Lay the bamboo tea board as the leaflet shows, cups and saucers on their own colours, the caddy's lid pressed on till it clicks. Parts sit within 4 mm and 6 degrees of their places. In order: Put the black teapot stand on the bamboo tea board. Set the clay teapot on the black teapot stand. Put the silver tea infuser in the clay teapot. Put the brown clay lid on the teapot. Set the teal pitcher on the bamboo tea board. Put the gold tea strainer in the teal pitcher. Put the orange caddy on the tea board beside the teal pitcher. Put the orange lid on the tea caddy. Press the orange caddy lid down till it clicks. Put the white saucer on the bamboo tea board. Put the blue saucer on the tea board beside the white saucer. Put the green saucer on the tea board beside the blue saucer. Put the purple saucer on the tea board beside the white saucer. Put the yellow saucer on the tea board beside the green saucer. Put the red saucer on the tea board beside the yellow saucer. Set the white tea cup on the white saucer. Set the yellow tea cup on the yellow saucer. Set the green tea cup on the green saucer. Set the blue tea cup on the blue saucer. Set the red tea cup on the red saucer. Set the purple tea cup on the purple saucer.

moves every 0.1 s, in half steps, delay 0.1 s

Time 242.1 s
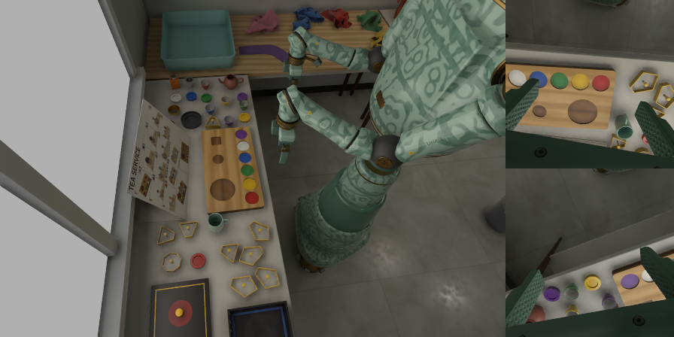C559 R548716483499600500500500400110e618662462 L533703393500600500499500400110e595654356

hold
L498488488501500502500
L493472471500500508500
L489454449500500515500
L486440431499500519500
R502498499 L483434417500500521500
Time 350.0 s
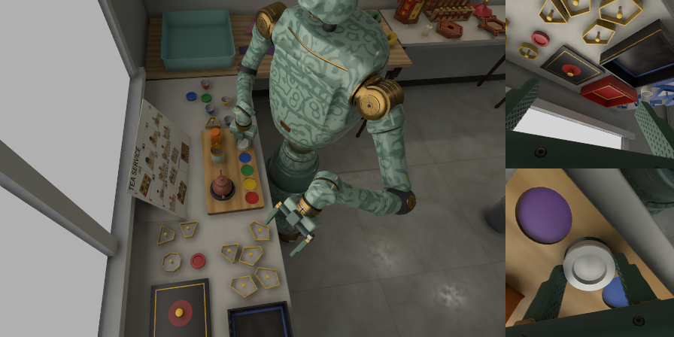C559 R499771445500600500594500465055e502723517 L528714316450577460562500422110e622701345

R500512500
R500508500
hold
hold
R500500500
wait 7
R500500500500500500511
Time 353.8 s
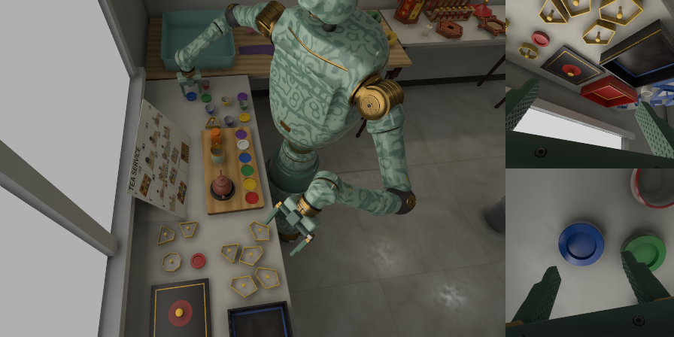C559 R431771524501600499595499531070e487683557 L528714316450577460562500422110e622701345

hold
hold
hold
hold
R502510501
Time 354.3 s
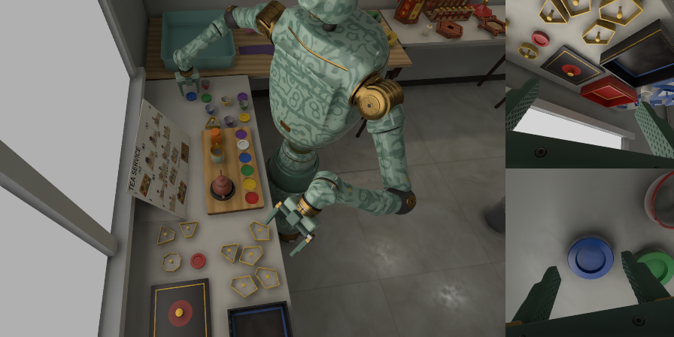C559 R429772526500600500594500533070e486685555 L528714316450577460562500422110e622701345

R502520501
R502522501
R502520501
R500514500
R500508500
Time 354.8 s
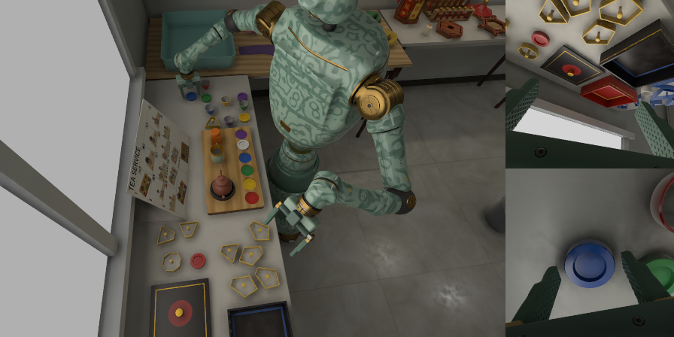C559 R429777526500600500594500533070e487688554 L528714316450577460562500422110e622701345

hold
hold
R500500500499500502476
hold
R502500501500500500500
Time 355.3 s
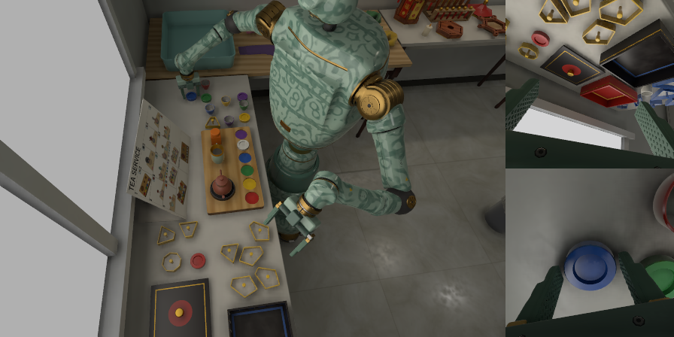C559 R429778526500600500594500533055e487689553 L528714316450577460562500422110e622701345

hold
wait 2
R505478493
R510458480500504500500
R525450454500508500500
R539452430500512500500
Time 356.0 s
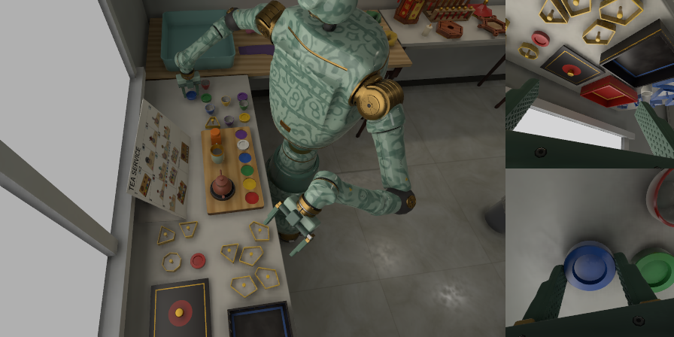C559 R430774524500600500595500532055e487686555 L528714316450577460562500422110e622701345

R547456415500516500500e492484503
R550460412499518497500
R553462411499518497500
R555462412498516499500
R555464412498516499500e484516481
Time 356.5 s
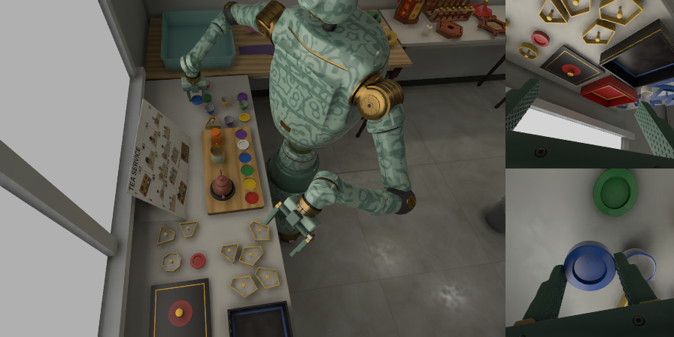C559 R442762503500600501598500519055e484681556 L528714316450577460562500422110e622701345

R557464411498516499500e484530474
R559464412498518499500e484538465
R560466414498518499500e484544459
R560468414501518498500e482548449
R564470416501516498500e481552441
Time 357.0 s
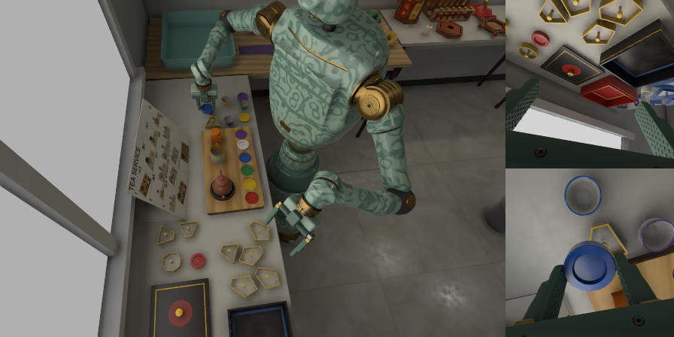C559 R459752478500600500600500502055e479691546 L528714316450577460562500422110e622701345

R564472416498516499500e481552434
R566480417498518499500e482554426
R568490417501520498500e486554417
R570502418501518498500e495554410
R571520421498518499500e511554414
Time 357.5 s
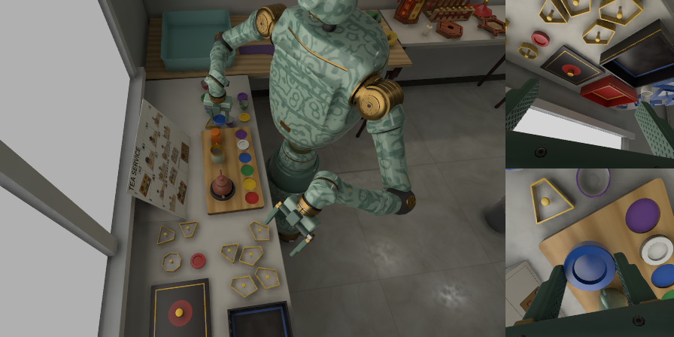C559 R476747456500600501599500486055e475705525 L528714316450577460562500422110e622701345

R568536426498518499500e526556420
R565546429500516500500e540556428
R564554433500516500500
R563556439498514499500
R559556444498514499500
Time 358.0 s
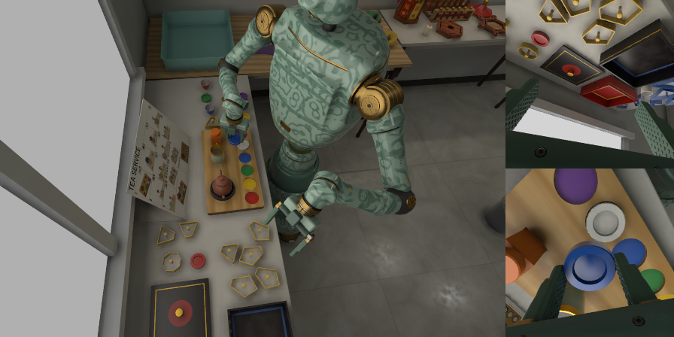C559 R492757439500600501596500473055e482717508 L528714316450577460562500422110e622701345

R545546458498510499500
R531536471498508499500
R516520487
hold
hold
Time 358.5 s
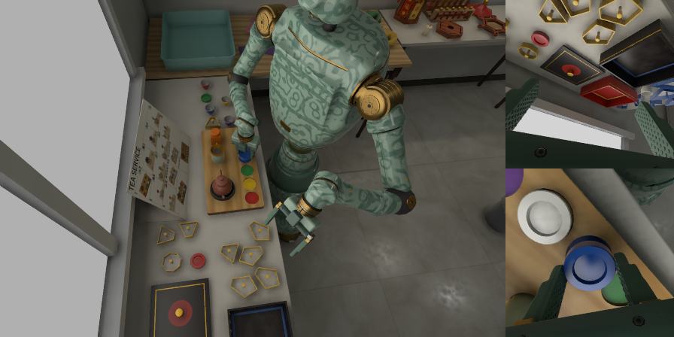C559 R502768428500600500594500465055e492723500 L528714316450577460562500422110e622701345

hold
R497508501
R497516503
R499520504
R499516502
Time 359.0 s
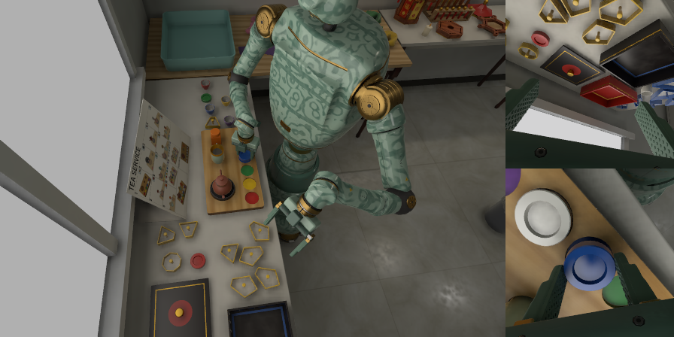C559 R502771429500600500594500465055e492723500 L528714316450577460562500422110e622701345

R500512500
R500508500
hold
hold
R500502500500500500511
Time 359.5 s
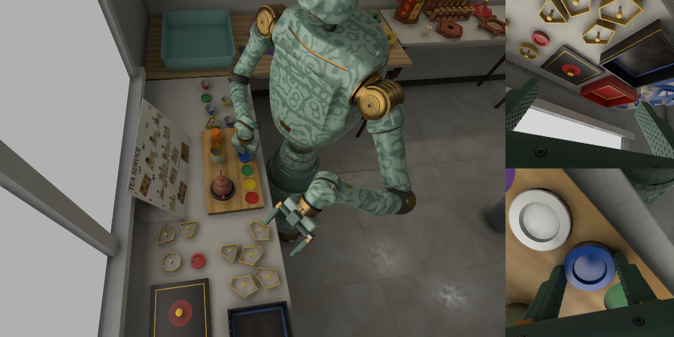C559 R502773429500600500594500465055e492723501 L528714316450577460562500422110e622701345

hold
hold
hold
R502494501
R499476504
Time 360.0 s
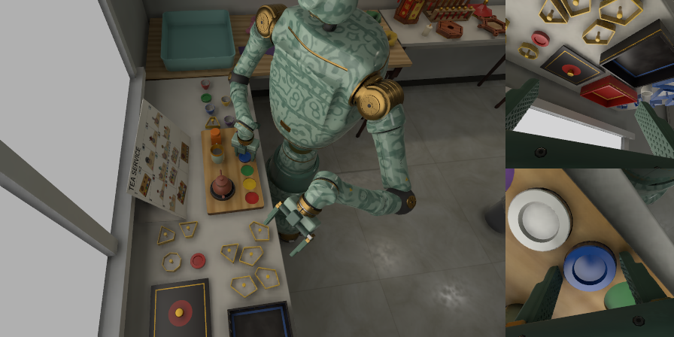C559 R502773429500600500594500465066e492723500 L528714316450577460562500422110e622701345

R493454508
R478442528
R462438552502498501504
R451442569
R444446575500498500500e456460571
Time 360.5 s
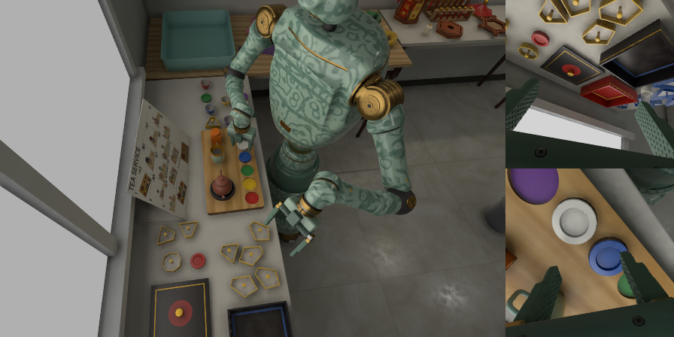C559 R495759438500600500594500466070e485718508 L528714316450577460562500422110e622701345

R445450579500498500500e462454579
R446458582e468448584
R443480587503498499500e484444593
R442502591503496499500e502444598
R444514592e511440597
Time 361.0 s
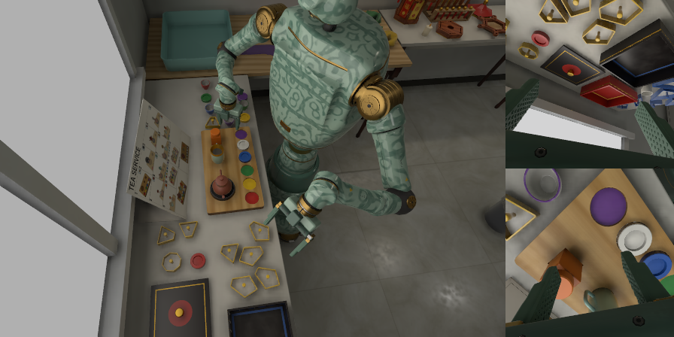C559 R481751457500600500595500468070e479708527 L528714316450577460562500422110e622701345

R446518592499498502500e511430591
R446520592499496502500e509422584
R447522593e508418572
R450524592502498501500e504416560
R452524593502498501500e500410549
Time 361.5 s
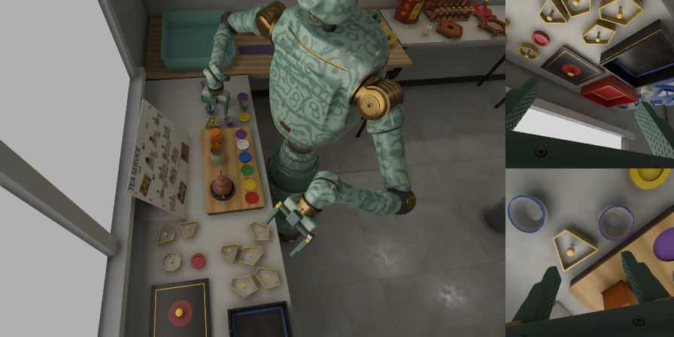C559 R467756482500600500595500470070e481689550 L528714316450577460562500422110e622701345

R456524594e495408539
R456526594500496500500e497420529
R458528593e512450524
R460528594
R465534594501498503500
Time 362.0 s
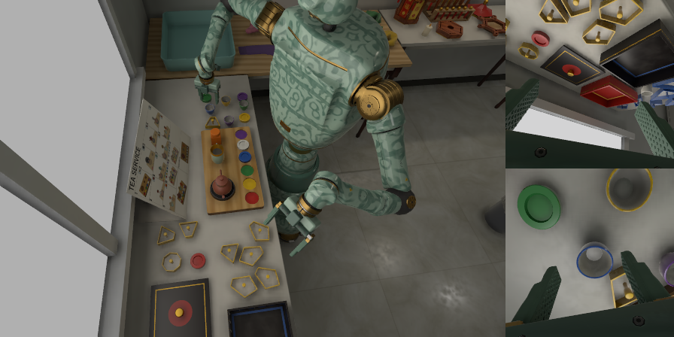C559 R455763506501600500596499472070e482669560 L528714316450577460562500422110e622701345

R469540587
R478538566
R485530543
R494516521
hold
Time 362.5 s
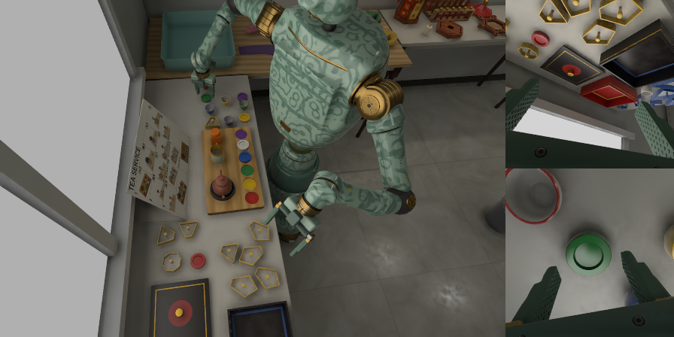C559 R448772524500600500596500473070e489671563 L528714316450577460562500422110e622701345

R502500501500498500500
hold
hold
R500508500
R502518501
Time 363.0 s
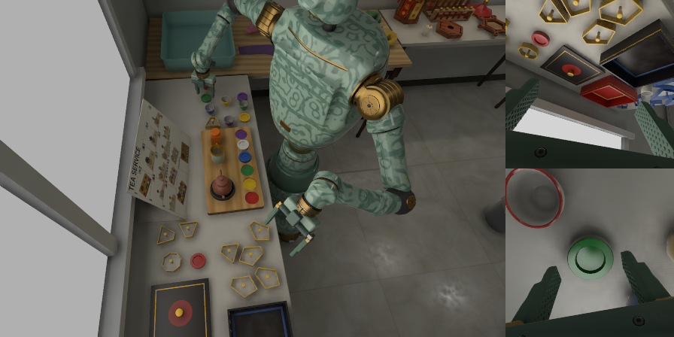C559 R449773524500600500597500474070e489671563 L528714316450577460562500422110e622701345

R502522501500502500500
R503520499
R501514498
R500508500
hold
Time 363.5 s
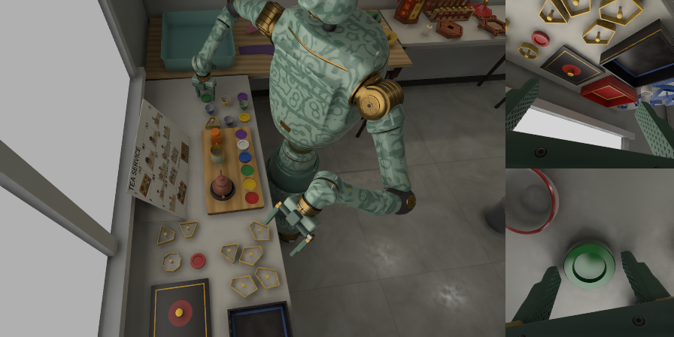C559 R449777524500600500596500473070e489675562 L528714316450577460562500422110e622701345

hold
R500500500500500500477
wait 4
R502500501500500500490
hold
hold
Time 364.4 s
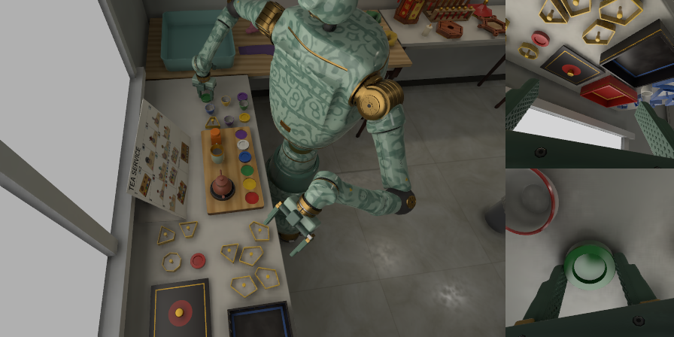C559 R449778524500600500596500473054e489675561 L528714316450577460562500422110e622701345

hold
R503476493
R506450481
R515436457e499472508
R523432432e513504505
R531442413501502498500e501518496
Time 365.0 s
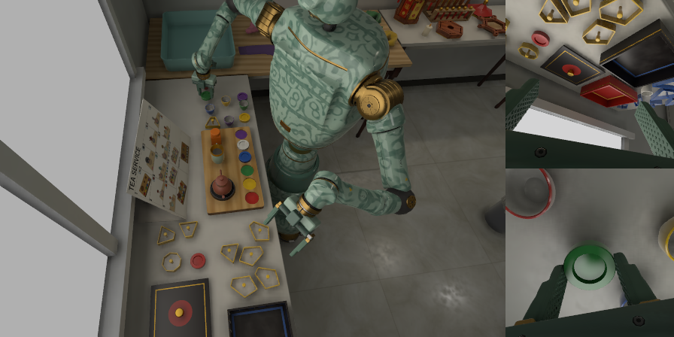C559 R450769519500600500596500473054e488670563 L528714316450577460562500422110e622701345

R533454403e467508480
R535462398498502499500e445498469
R538464399498502499500e450514463
R542468401498504499500e470548462
R544468401e486580454
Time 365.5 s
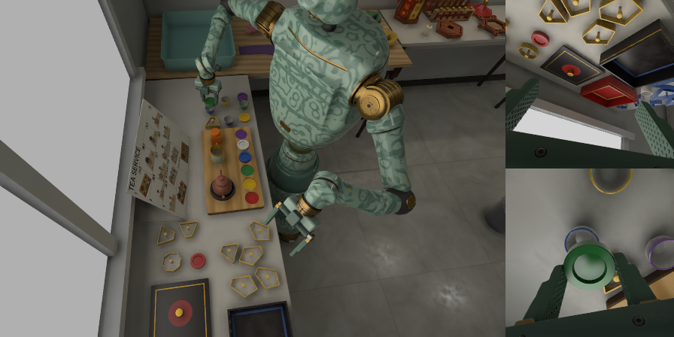C559 R459757495500600501596500472054e481673558 L528714316450577460562500422110e622701345

R544468401498502499500
R545468399
R547472400501502498500
R547474400
R548484401500502500500e483568398
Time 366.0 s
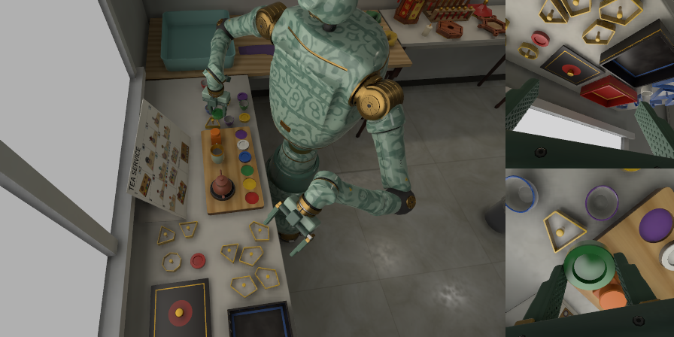C559 R472748466500600501595500469054e475698536 L528714316450577460562500422110e622701345

R552496402e492562396
R553512405498504499500e501556395
R553522407e511550399
R554528408e522546401
R556530408498502499500e532542405
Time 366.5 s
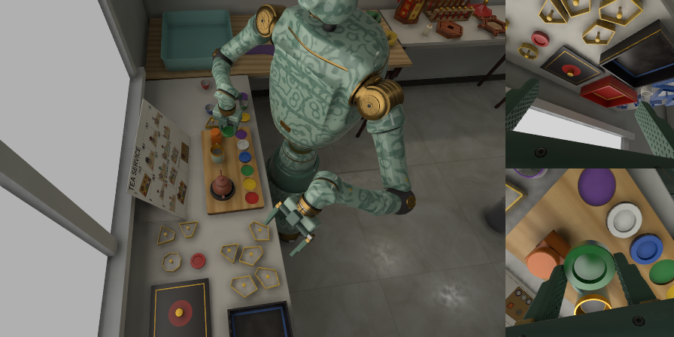C559 R486750441500600501595500468054e476712508 L528714316450577460562500422110e622701345

R557536413498504499500e542540411
R555542417e550536419
R553550422e555530427
R550554430500502500500
R539548447
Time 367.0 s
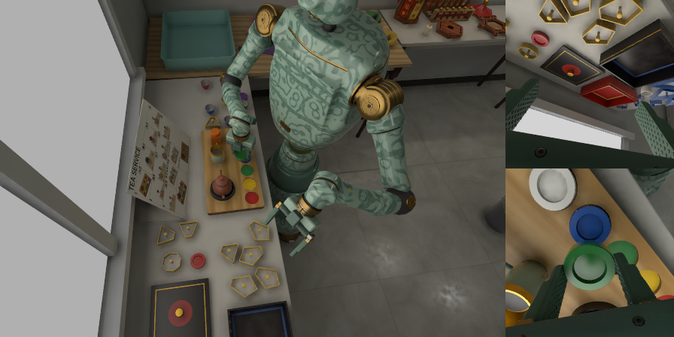C559 R500762418500600501594500466054e488721486 L528714316450577460562500422110e622701345

R525536465497502501500
R512520486
R503508497
hold
hold
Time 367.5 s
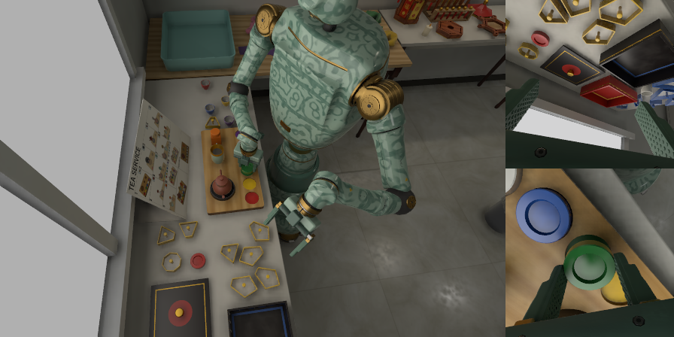C559 R505768412500600500594500465054e492722482 L528714316450577460562500422110e622701345

hold
hold
R499508502
R499516504
R499518504
R499514502
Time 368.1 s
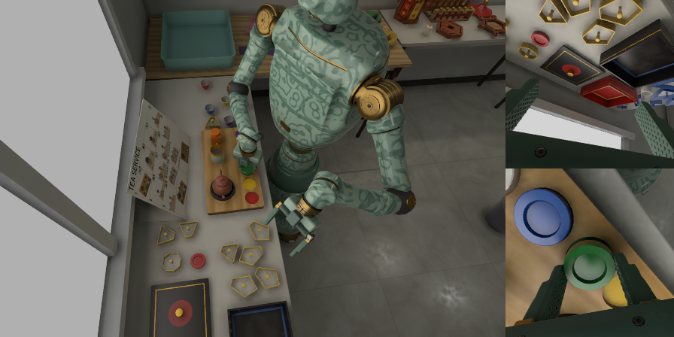C559 R504770412500600500594500465054e492722483 L528714316450577460562500422110e622701345

R502510501
R502508501
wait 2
R500500500
hold
R500500500500500500512
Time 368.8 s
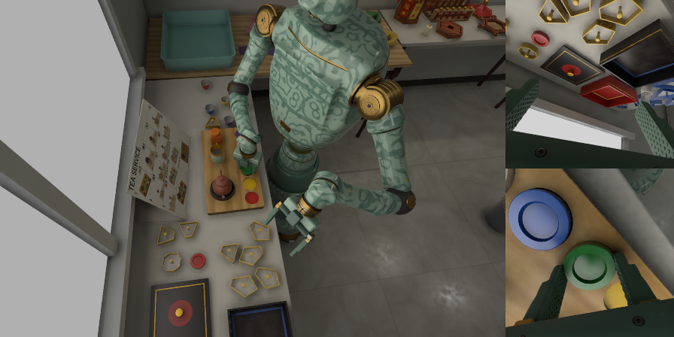C559 R505773412500600500594500465054e492722483 L528714316450577460562500422110e622701345

hold
hold
hold
R500496500
R499474504
R493450508
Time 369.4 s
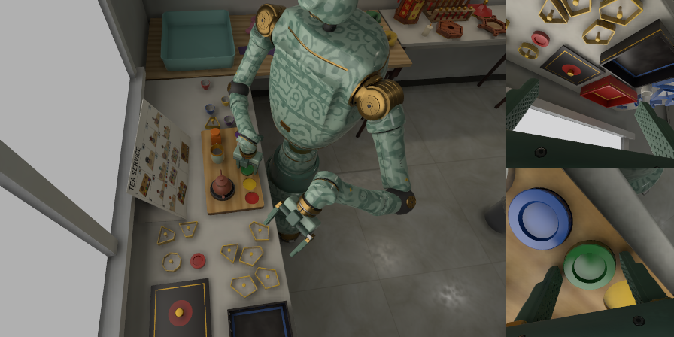C559 R504772412500600500594500465066e492722483 L528714316450577460562500422110e622701345

R477432525501496498500
R461422543501492498504
R450422555500490500500
R443430561500490500500e417450546
R436452569502490501500
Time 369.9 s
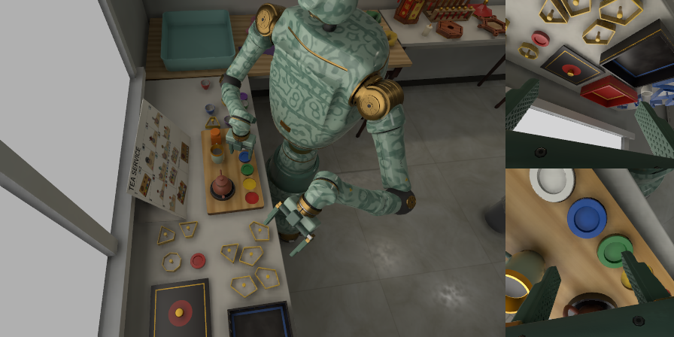C559 R494752423500600499596500471070e479716492 L528714316450577460562500422110e622701345

R429474575502488501500
R427490580502486501500
R426496582502486501500e489474592
R423500583500488500500e500474591
R424504582500488500500e505472590
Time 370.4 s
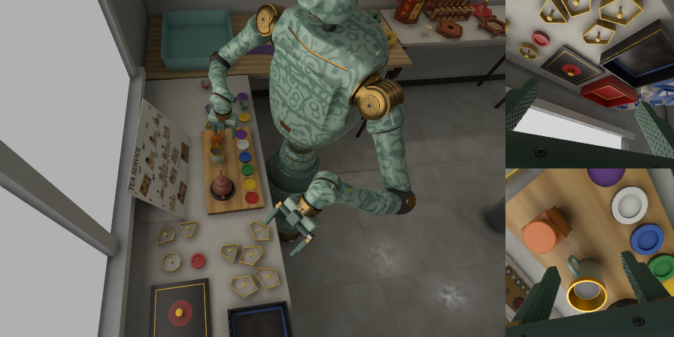C559 R477748442500600500598500481070e472708510 L528714316450577460562500422110e622701345

R424508582502488501500e506466582
R426512582502486501500e508464577
R427520580502486501500e513468570
R431532576500488500500e517474559
R435542571499488502500e520482547
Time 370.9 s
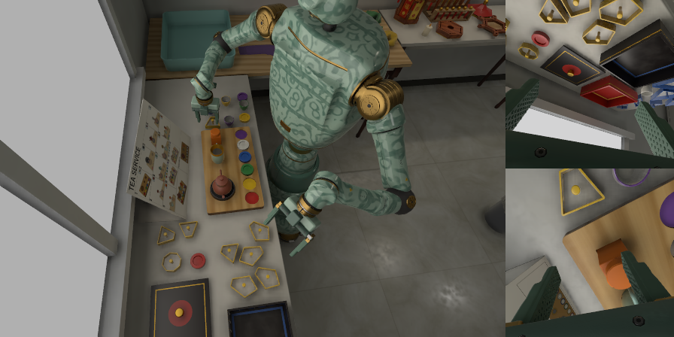C559 R457752463501600500600499493070e474700532 L528714316450577460562500422110e622701345

R442548565501488503500e521490534
R456544551501492503500
R469532535500494500500
R484518517
R495504507
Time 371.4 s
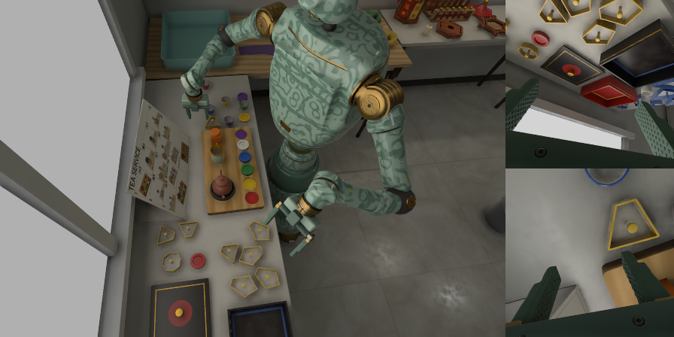C559 R445763476501600500600499501070e478697540 L528714316450577460562500422110e622701345

hold
hold
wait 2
R501500498
hold
R501498498
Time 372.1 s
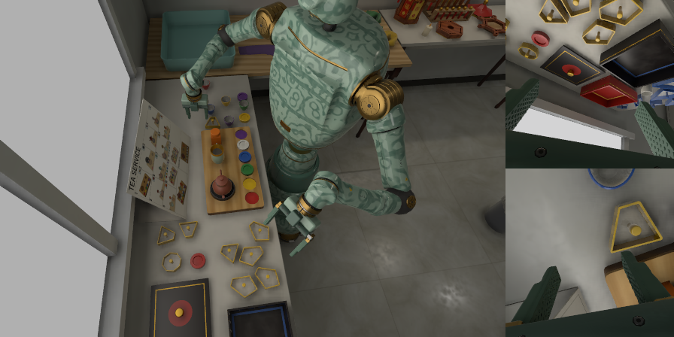C559 R445763476501600500600499501070e478697540 L528714316450577460562500422110e622701345

hold
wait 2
B500502497
B501507489
B503515476
B506523463
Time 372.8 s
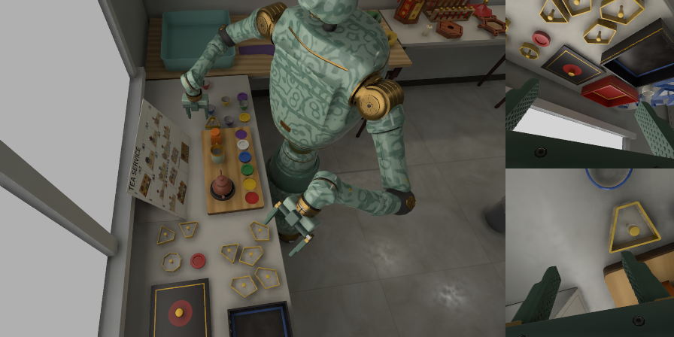C559 R446763477501600500600499499070e480697540 L527714316449577461561500421110e621701343

B507531452
B509537443
B510542434
B512545428
B513548423
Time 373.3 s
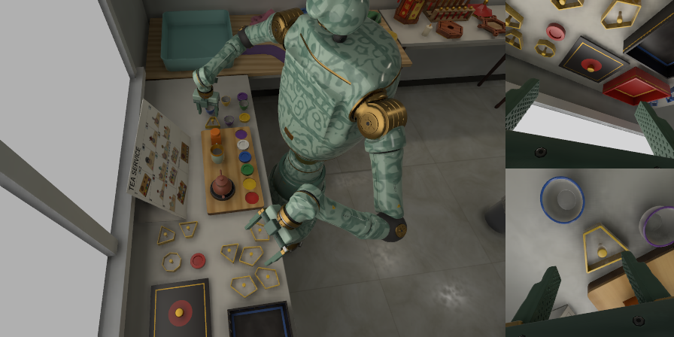C559 R461763484500600500598499478070e511697538 L506714310442577472544500410110e601701313

B513549421
R500500500 B513549421
B512548424
B511545429
B510541435
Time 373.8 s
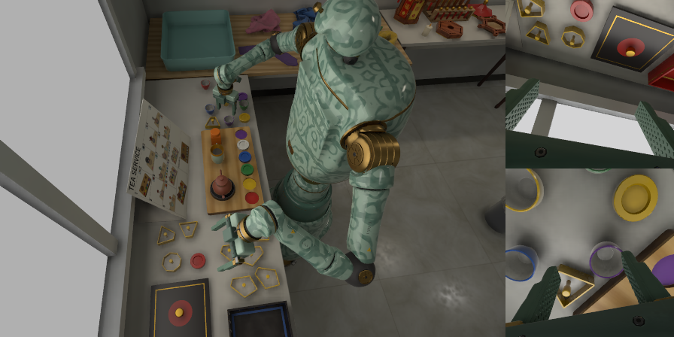C559 R480763488500600500589500454070e539697529 L480714308437577488519500402110e576701290

B509536443
B507530453
B505522465
B503514477
B501507490
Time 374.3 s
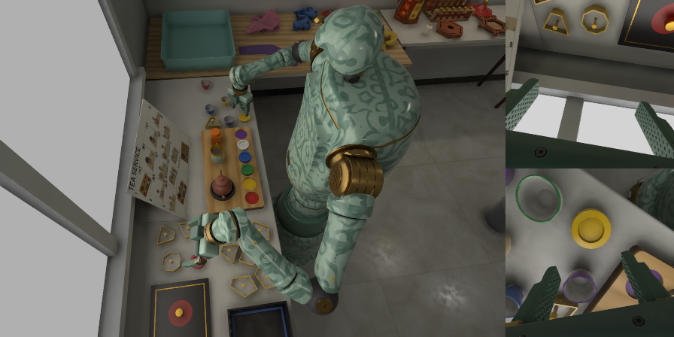C559 R495762488500600500578500438070e561697517 L460714311436577500500500400110e551701275

hold
hold
hold
hold
R501496523500498500500
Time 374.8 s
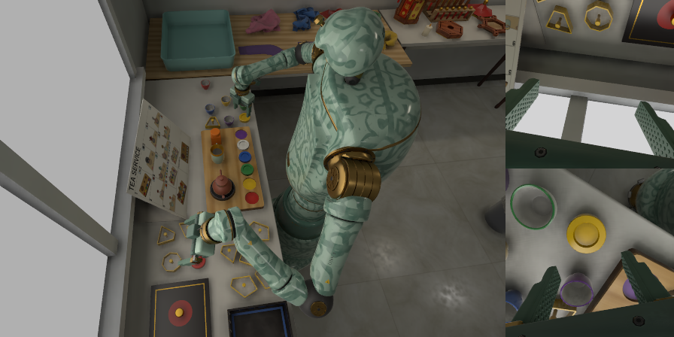C559 R497763488500600500577499436070e563697516 L458714312436577501498500400110e548701274

R501496550
R502498577500496500500
R504504596500494500500
R502508604500494500500e516476516
R502512604501494502500e511486509
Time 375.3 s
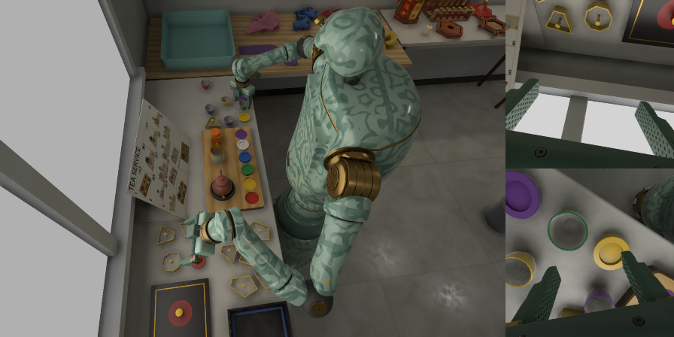C559 R497763502501600499579499439070e565691520 L458714312436577502498500400110e548701274

R502520598503494501500e507496502
R503528587e501506496
R503534562502498499500
R502534537500498500500
R500522515
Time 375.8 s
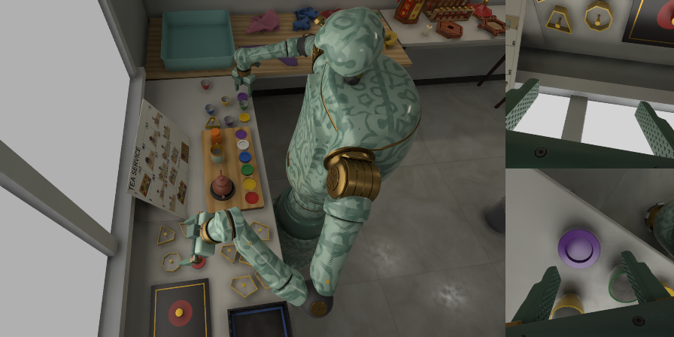C559 R497770527500600499582499442070e565692519 L458714312436577501498500400110e548701274

hold
hold
R500500500
hold
R500502500
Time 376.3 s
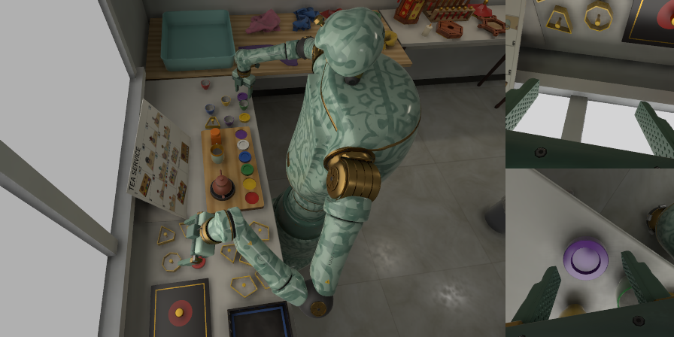C559 R497772528500600500582500443070e565693519 L458714312436577501498500400110e548701274

R496510501
R493520504
R492524502
R498522501
R500514500
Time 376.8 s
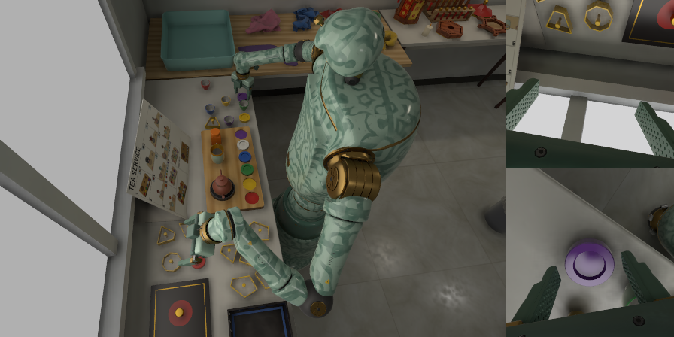C559 R496776528500600499582499443070e563696517 L458714312436577501498500400110e548701274

R502508499
hold
hold
R500500500502500499476
hold
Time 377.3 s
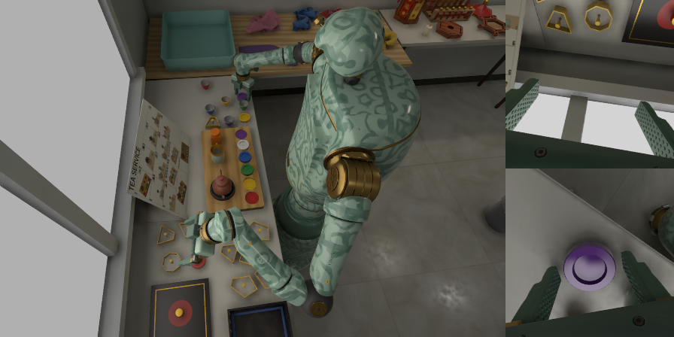C559 R496778529500600500582500443068e563697516 L458714312436577501498500400110e548701274

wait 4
R500498500500500500490
hold
R501498502
hold
hold
hold
R501474497
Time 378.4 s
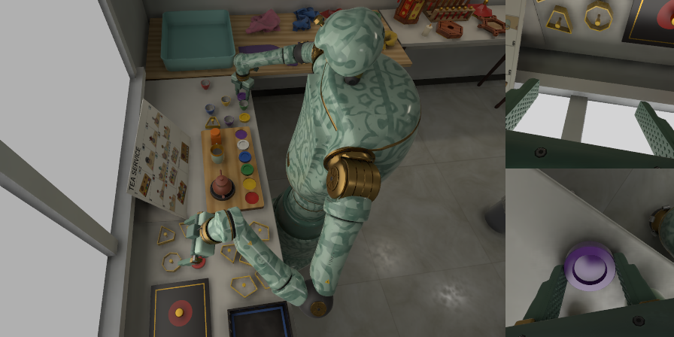C559 R496778529500600500582500443054e563697516 L458714312436577501498500400110e548701274

R499450492
R500434473
R500434449498498501500
R502454422
R502478403e503504497
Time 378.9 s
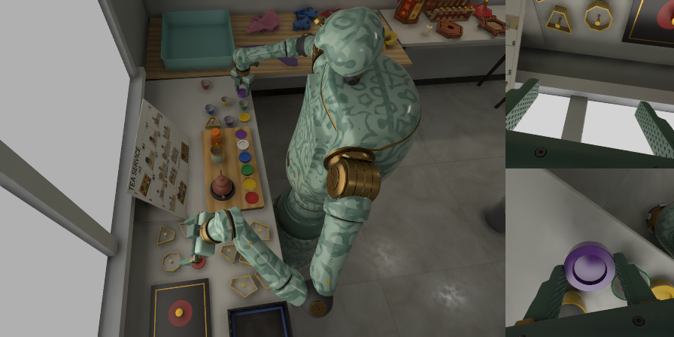C559 R496764521500600501582501443054e566689521 L458714312436577501498500400110e548701274

R502490394e496520489
R500494395500498500500e491526484
R502500394e485532480
R502506394e483540472
R502510394498498501500e479544467
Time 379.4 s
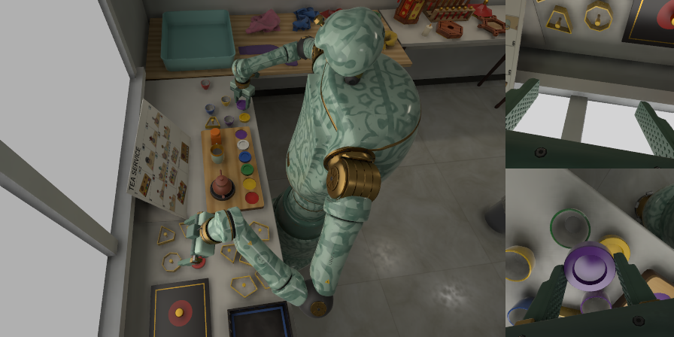C559 R496762497500600501583501444054e564694518 L458714312436577501498500400110e548701274

R500512395e477546461
R501514399e475548455
R501514405499498498500e476546453
R501514426
R500512449
